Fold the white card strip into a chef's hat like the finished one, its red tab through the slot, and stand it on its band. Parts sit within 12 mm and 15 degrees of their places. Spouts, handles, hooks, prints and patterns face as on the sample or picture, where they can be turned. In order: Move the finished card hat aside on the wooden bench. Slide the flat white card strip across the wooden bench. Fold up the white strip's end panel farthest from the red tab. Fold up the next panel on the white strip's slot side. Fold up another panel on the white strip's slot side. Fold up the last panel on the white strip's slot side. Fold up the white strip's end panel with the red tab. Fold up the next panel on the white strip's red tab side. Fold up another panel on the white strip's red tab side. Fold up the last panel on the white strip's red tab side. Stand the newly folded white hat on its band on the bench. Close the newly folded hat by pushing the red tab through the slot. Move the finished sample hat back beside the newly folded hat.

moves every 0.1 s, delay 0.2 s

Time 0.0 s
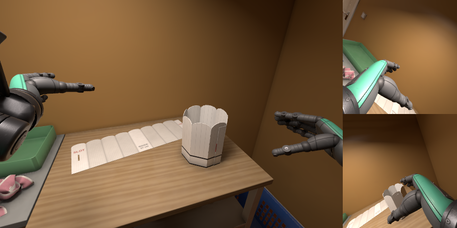C527 R564556337421533553542465584096t515488623i521606624m504606625r487607622l472604602e612585217 L440527346534517592593509464096t515512623i521394624m504394625r487393622l472396602e405590264 E500519

hold
R499499500
R498498500500499502500
R495495500499498505500
R493492500499497509500
R490488500499495512500
R488485500498494515500e503497508
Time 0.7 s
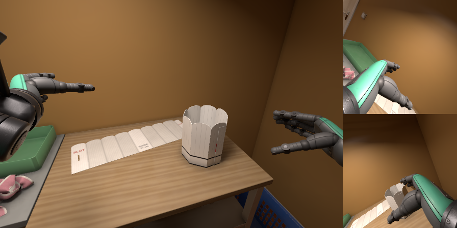C527 R562555337419529551542468585096t515488623i521606624m504606625r487607622l472604602e612585218 L440527346534517592593509464096t515512623i521394624m504394625r487393622l472396602e405590264 E500519

R486482500497492518500e504496509
R485478499496491522500e503497511
R485475499495490525500e503497513
R486473500493489527500e503496514
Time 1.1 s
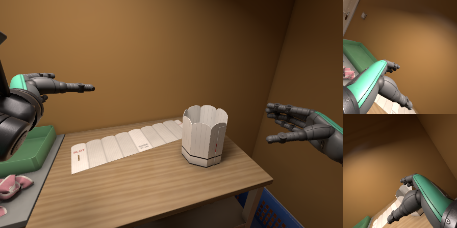C527 R556547336410510541539481590096t515488623i521606624m504606625r487607622l472604602e613585221 L440527346534517592593509464096t515512623i521394624m504394625r487393622l472396602e405590264 E500519

R488470500492488529500e503495515
R490468501490487532500e504494516
R493468502488487534500e504493516
R496467504486486535500e504491517
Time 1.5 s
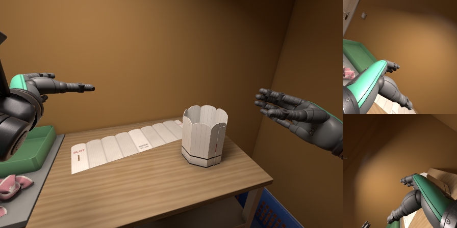C527 R551534336407476526526504596096t515488623i521606624m504606625r487607622l472604602e614583227 L440527346534517592593509464096t515512623i521394624m504394625r487393622l472396602e405590264 E500519

R500468506484485536500e504490517
R503470509482485537500e504489517
R506473513480485537500e505487516
R510476516478485538500e504486516
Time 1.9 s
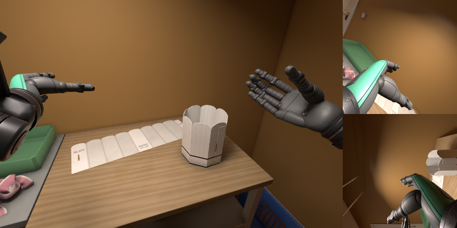C527 R550519337426436518495532595096t515488623i521606624m504606625r487607622l472604602e616579234 L440527346534517592593509464096t515512623i521394624m504394625r487393622l472396602e405590264 E500519

R512481519476486538500e504485514
R514486522474486538500e505483513
R514491524473486538500
R515497526472487539500
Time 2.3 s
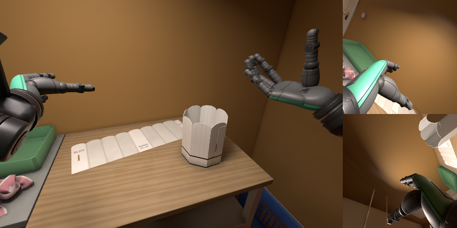C527 R555509346464412532454547575096t515488623i521606624m504606625r487607622l472604602e617574241 L440527346534517592593509464096t515512623i521394624m504394625r487393622l472396602e405590264 E500519

R515501526471489538500
R518505526470492536500e506479507
R521507524470496534500e506479505
R522511521470498533500e505479504
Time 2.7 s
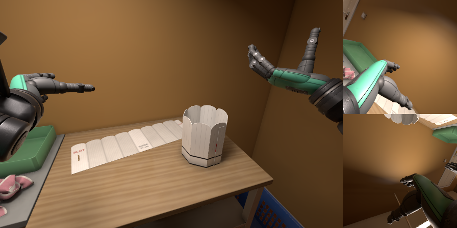C527 R563508358503424564418535545096t515488623i521606624m504606625r487607622l472604602e619566246 L440527346534517592593509464096t515512623i521394624m504394625r487393622l472396602e405590264 E500519

R521515517471500532500e505479502
R519519512471501531500
R516521507471501530500
R514522502472501528500e505481497
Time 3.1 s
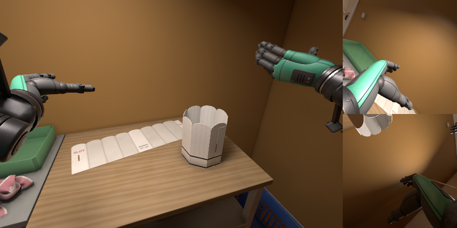C527 R573516368528465590406510533096t515488623i521606624m504606625r487607622l472604602e621558249 L440527346534517592593509464096t515512623i521394624m504394625r487393622l472396602e405590264 E500519

R512522498472502526500e505481496
R517523493472506522500e504483495
R522524487471509517500e503486495
R523524481471509513500e503487494
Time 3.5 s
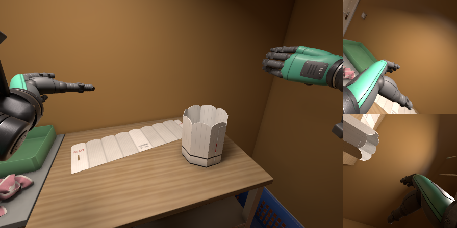C527 R578527369534517593407487536096t515488623i521606624m504606625r487607622l472604602e623550247 L440527346534517592593509464096t515512623i521394624m504394625r487393622l472396602e405590264 E500519

R520522477473508511500e503488493
R517518475476507510500e502489494
R513515474478506509500e502492494
R509512475480505508500e501493497
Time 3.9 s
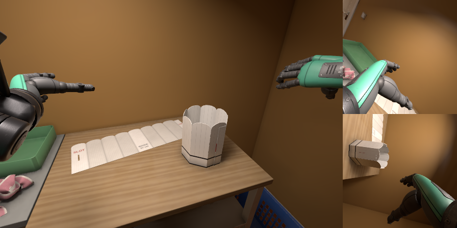C527 R588539360538557573415490552096t515488623i521606624m504606625r487607622l472604602e624544245 L440527346534517592593509464096t515512623i521394624m504394625r487393622l472396602e405590264 E500519

R507509477483504506500e501494497
R505506479486502505500
R503504482489501505500
R502502487492501504500
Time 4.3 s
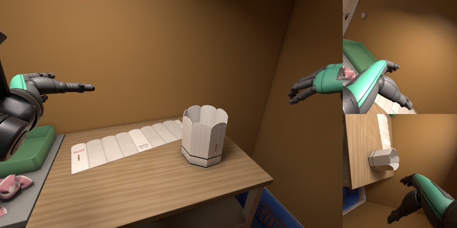C527 R591544349535578552419497559096t515488623i521606624m504606625r487607622l472604602e625541242 L440527346534517592593509464096t515512623i521394624m504394625r487393622l472396602e405590264 E500519

R502501492495501502500
R501501496497501501500
hold
hold
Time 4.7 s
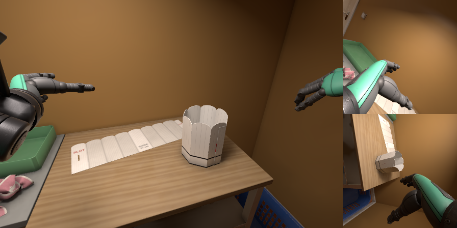C527 R592546344532585543420499560096t515488623i521606624m504606625r487607622l472604602e626540241 L440527346534517592593509464096t515512623i521394624m504394625r487393622l472396602e405590264 E500519

hold
B501497504
B505490517
B510479535
B514470551
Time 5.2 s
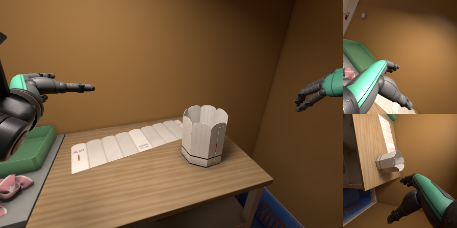C527 R592546344532585542420500561096t515488623i521606624m504606625r487607622l472604602e626540241 L440527346534517592593509464096t515512623i521394624m504394625r487393622l472396602e405590264 E500519

B518464561
B519461565
B519463563
B516468554
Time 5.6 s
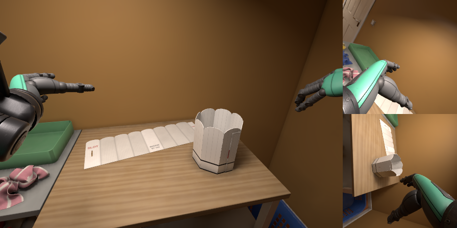C527 R592546344532585542420500560096t515488623i521606624m504606625r487607622l472604602e625540241 L440527346534517592593509464096t515512623i521394624m504394625r487393622l472396602e405590264 E500519

B512477540
B506487523
hold
hold
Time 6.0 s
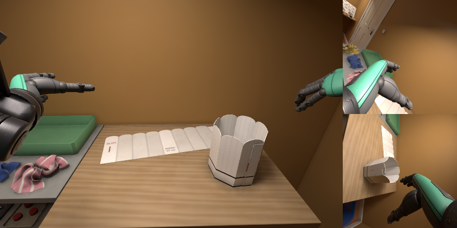C527 R592546343532585542420500561096t515488623i521606624m504606625r487607622l472604602e625540240 L440527346534517592593509464096t515512623i521394624m504394625r487393622l472396602e404590263 E500519

hold
hold
hold
hold
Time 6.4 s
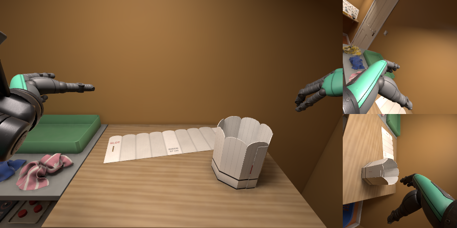C527 R592545344532585542420500560096t515488623i521606624m504606625r487607622l472604602e626541241 L440527346534517592593509464096t515512623i521394624m504394625r487393622l472396602e405590264 E500519

R499506500e500508503 L500506501e522519503
R498514501e500520505 L499515501e545540507
R499525502499500500500e500528506 L500525502499500500500e556551508
R501528502e501529504 L501527503e556548506
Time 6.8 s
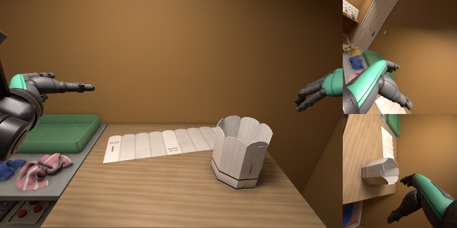C527 R592546343532585542420500561096t515488623i521606624m504606625r487607622l472604602e625541241 L440527346534517592593509464096t515512623i521394624m504394625r487393622l472396602e408592264 E500519

R501526501e501527502 L501526501e553542504
R500521499e501525502 L500521498e549535506
R499516498e501524503 L497514498502499502500e579527509
R498509498e500525507 L500509500501500500500e599513512
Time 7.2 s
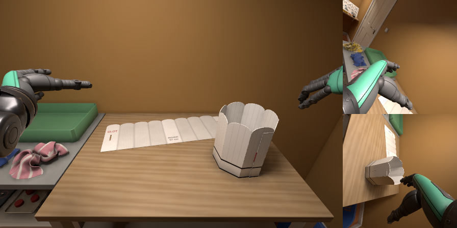C529 R592547339532585541420500561096t515488623i521606624m504606625r487607622l472604602e626542237 L440528341534518592593508464096t515512623i521394624m504394625r487393622l472396602e431601260 E500519

R500501498501500500500e500516506 Le568500506
L503499500
hold
hold
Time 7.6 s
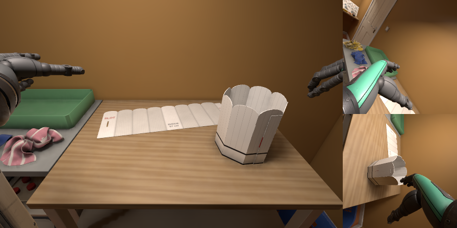C532 R592542334532585542420500561096t515488623i521606624m504606625r487607622l472604602e626541235 L439523337535518592593509464096t515512623i521394624m504394625r487393622l472396602e461598260 E500519

hold
E500505
E500525
E500550
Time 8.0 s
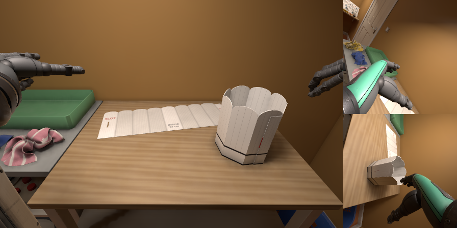C532 R592541334532585542421499561096t515488623i521606624m504606625r487607622l472604602e626541235 L440523337534517592593509464096t515512623i521394624m504394625r487393622l472396602e463598260 E500519

E500566
E500560
hold
hold
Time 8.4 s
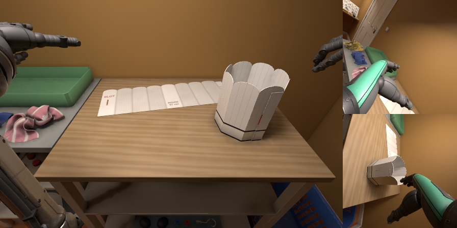C541 R592538335532585542421499561096t515488623i521606624m504606625r487607622l472604602e626538236 L440520338534518592593509464096t515512623i521394624m504394625r487393622l472396602e462595261 E500528

hold
hold
hold
hold
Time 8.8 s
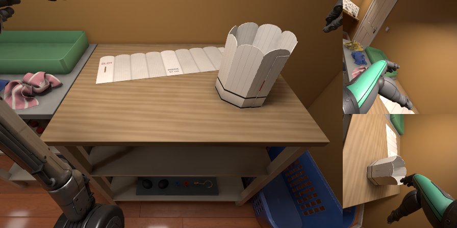C548 R592536337532585542421499561096t515488623i521606624m504606625r487607622l472604602e626536238 L440518340534518592593509464096t515512623i521394624m504394625r487393622l472396602e462593262 E500536

hold
R498501503t500505501i500495501m500495500r500495500l500497502 L503509506498500503500e488507495
R495503507t500510501i500490501m500489500r500489500l500492504 L506520512496500508500e473513490
R490505511t500511501i500488501m500488500r500488500l500491504 L509530520495501513500e455517486
R488506513t500513500i500488500m500488500r500488500l500492504 L513534525495502516500e441514486
R488506513499500499500t500512500i500489500m500488500r500488500l500494503 L516535528496503518500e435506489
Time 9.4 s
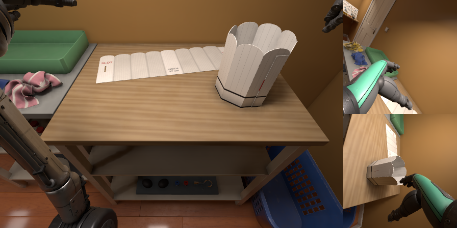C548 R591537338532585542421499561092t515493624i521600625m504601625r488601622l472601604e625537240 L441522342533522592592513464096t515512623i521394624m504394625r487393622l472396602e457595261 E500536

R488506513t500512500i500489500m500488500r500488500l501491502 L517533528497504518500e440498493
R488508512t500513500i500489500m500488500r500488500l501490502 L518532528497506518500e458495496
R488509512t500512500i500489500m500488500r500488500l500488500 L520529528498506518500e477495499
R488508512t500510500i500489500m500488500r500489500l500488500 L522527528499507518500
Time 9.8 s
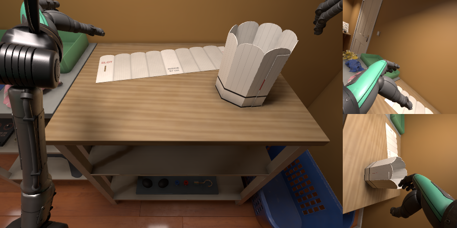C548 R586539343532585542420500561062t515508624i521585626m504585625r488585622l472590609e622542249 L447536353529535589585533459096t515512623i521394624m504394625r487393622l472396602e432598256 E500536

R488509511t500507500i500494500m500495500r500495500l500490500 L523526529500507518500
R487510510t500502500i500496500m500496500r500496500l500495500 L524526529500507518500
R487510509t500503500l500497500 L525525529501508518500
R490508507t500504499i500495499m500497499l500499500 L526523528502509517500
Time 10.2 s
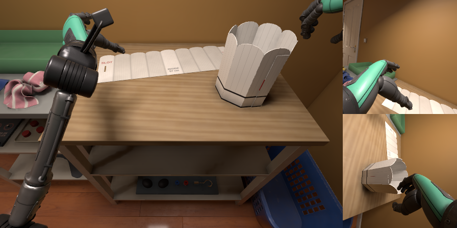C548 R581543349532585541421500561036t515521624i521572626m504572625r488572622l473575609e620546254 L456549365526544586570553451096t515512623i521394624m504394625r487393622l472396602e425596257 E500536

R493506505t500501500i500499500m500499500 L527522529502509517500e498491515
R497502503 L528521529502509517500e500490517
Rt500499500 L529521529502509517500e504489518
L531521529503510516500e508489519
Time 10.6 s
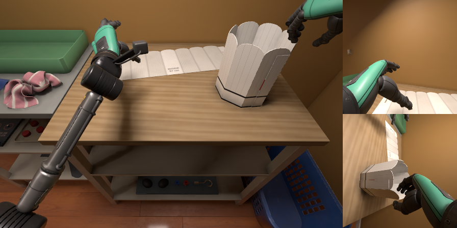C548 R577546352532585542421500561029t515525624i521568625m504569625r488570622l473573609e618548258 L467560378524550583548569445096t515512623i521394624m504394625r487393622l472396602e424593261 E500536

L533520530503510516500e512487521
L535520531502510516500
L537518533502511516500
L538518533502511515500
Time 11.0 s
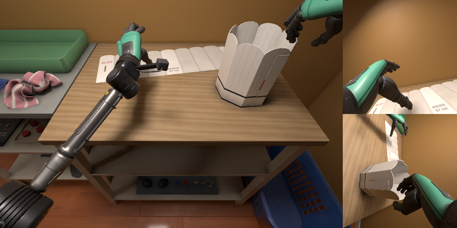C548 R577546352532585542421500561031t515524624i521569626m504570625r488570622l473573609e617548258 L479570390522553582522579443096t515512623i521394624m504394625r487393622l472396602e427588270 E500536

L538517532501511515500
L533513526500509512500
L525507519500506509500
L515503510
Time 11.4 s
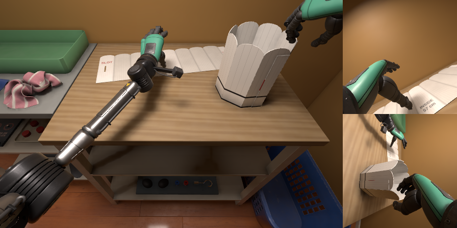C548 R577547352532585542421500561031t515524624i521569626m504570625r488570622l473573609e617548258 L494579404522557579495582443096t515512623i521394624m504394625r487393622l472396602e437580280 E500536

hold
hold
hold
hold
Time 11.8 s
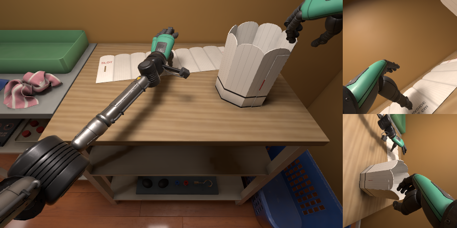C548 R577547352532585542421500561031t515524624i521569626m504570625r488570622l473573609e617548258 L500582409521559578485581443096t515512623i521394624m504394625r487393622l472396602e444575284 E500536

hold
L500498499
hold
hold
hold
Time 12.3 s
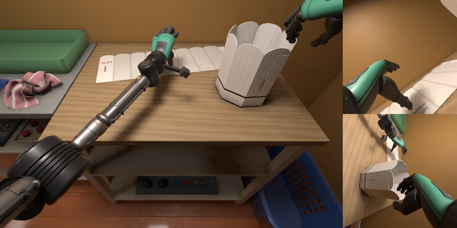C548 R577547352532585542420500561031t515524624i521569626m504570625r488570622l473573609e617548258 L500581409522559578485581443096t515512623i521394624m504394625r487393622l472396602e444575284 E500536

R499510508
R498519515i500499500r500499500l500499500
R502524516t500504499i500497499m500499499
R506521513t500501500i500497500m500498500r500498500l500498500
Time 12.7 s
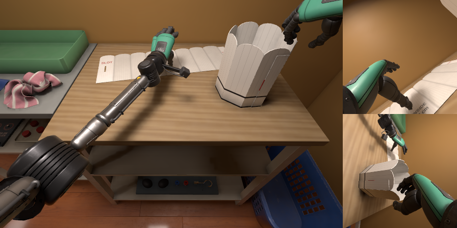C548 R576549354532585542420500561031t515524624i521569626m504570625r488570622l473573609e617548259 L500581409522559578485581443096t515512623i521394624m504394625r487393622l472396602e444575285 E500536

R506517508500499499500t500506500i500495500m500495500r500495500l500493500
R505511505t500508501m500494501r500495500l500495500
R502506502i500495500m500495500r500495500l500495500
Rt500503500i500495500m500495500r500495500l500495500 L500499500
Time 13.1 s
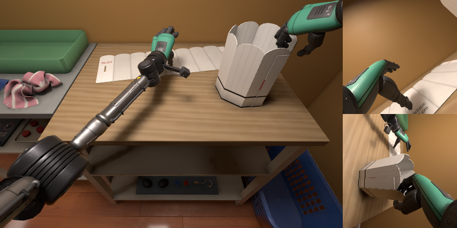C548 R578557359532585542420501560023t515528624i521565625m504566625r488566622l473568609e616551259 L500581409522559578485581443096t515512623i521394624m504394625r487393622l472396602e444575284 E500536

Rt500502499i500498499m500498499r500496500
Rt500507498i500496499m500497499r500493500l500493500
Rt500503500i500496500m500495500r500496500l500496500
R500499500i500497501m500496501r500494500l500494500
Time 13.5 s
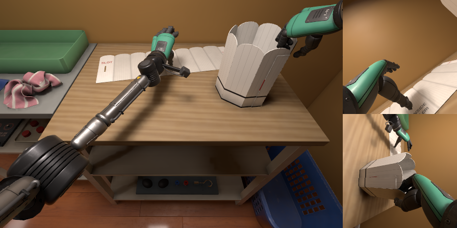C548 R578559359532585542420501560012t515534624i521560625m504561625r488561622l472562609e616552259 L500581409522559578485581443096t515512623i521394624m504394625r487393622l472396602e444575285 E500536

Rt500501501i500497500m500496500r500494500l500494500
Rt500503501i500495500m500495500
Rt500504500i500495500m500495500
Rt500505500i500495500m500495500
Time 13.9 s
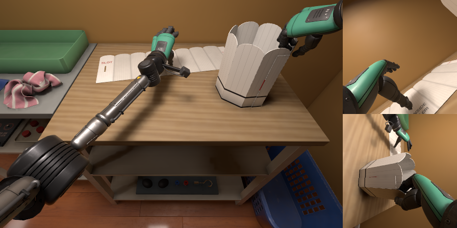C548 R579558360532585542420501560004t515537624i521556625m504556625r488553622l472555610e616552259 L500581409522559578485581443096t515512623i521394624m504394625r487393622l472396602e444575285 E500536

Rt500504498i500498499m500500499l500497500
Rt501511496i500496497m500499498r500498499
Rt502517493i499492496m500497497r500497499
Rt502518493i499491496m500495498
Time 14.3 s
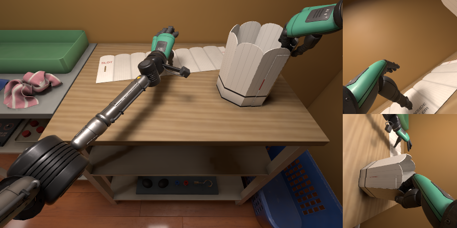C548 R579558360532585542420501560000t515539624i521553626m504553625r488552622l472552610e616552259 L500581409522559578485581443096t515512623i521394624m504394625r487393622l472396602e444575285 E500536

Rt501516493
Rt501515494i499490496r501497499
hold
hold
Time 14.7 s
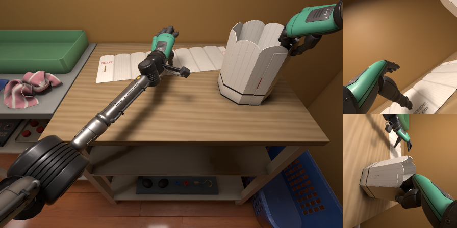C548 R579558360532585542420501560000t516541623i521554625m504552625r487550622l472550609e616552259 L500581409522559578485581443096t515512623i521394624m504394625r487393622l472396602e444575285 E500536

hold
hold
R500496500
R500492500
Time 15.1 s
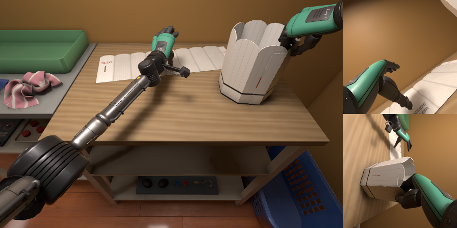C548 R579558360532585542420501560000t516541624i520554625m504552625r488549621l472550609e616552259 L500581409522559578485581443096t515512623i521394624m504394625r487393622l472396602e444575285 E500536

R500487499
R500484499
R500483500
R500485500
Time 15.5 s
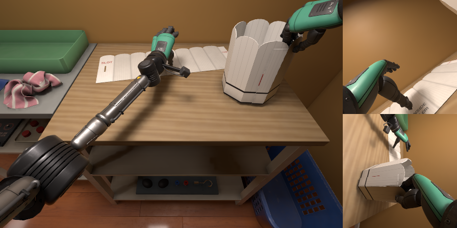C548 R579555359532585542420501560000t516541624i520554625m504552625r488550621l472550609e615551260 L500581409522559578485581443096t515512623i521394624m504394625r487393622l472396602e444575284 E500536

R499490500
hold
hold
hold
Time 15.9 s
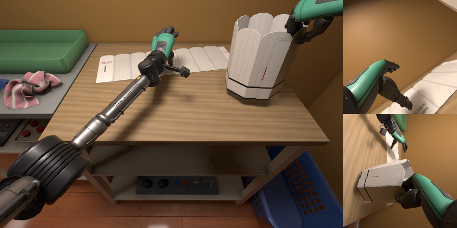C548 R578550360532585542420501560000t516541624i520554625m504552625r488550621l472550609e614550262 L500581409522559578485581443096t515512623i521394624m504394625r487393622l472396602e444575285 E500536

hold
hold
R500499499
hold
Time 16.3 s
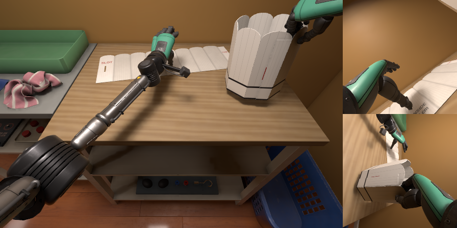C548 R578550360532585542420501560000t516541624i520554625m504552625r488550621l472550609e614550262 L500581409522559578485581443096t515512623i521394624m504394625r487393622l472396602e444575285 E500536

hold
Rt500515494i500488495m501497498
hold
R499499501
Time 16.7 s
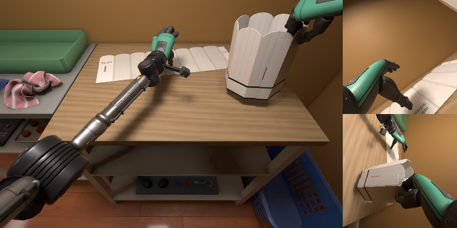C548 R578550359532585542420501560000t516541624i520554625m504552625r488550621l472550609e614549262 L500581409522559578485581443096t515512623i521394624m504394625r487393622l472396602e444575285 E500536

R496500508501498501500
R493501516502496502500
R490501525502494502500
R488501532502493502500
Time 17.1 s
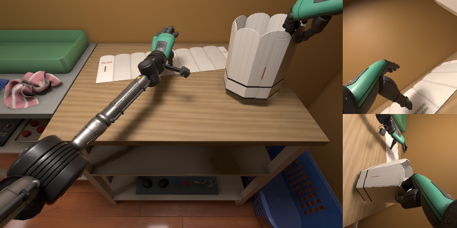C548 R577550362531585543419500559000t516541624i521554625m505552624r488550622l472550609e614550263 L500581409522559578485581443096t515512623i521394624m504394625r487393622l472396602e444575285 E500536

R487501535503492503500
R486502536503492503500
R486501535503492503500
R487501534504492502500
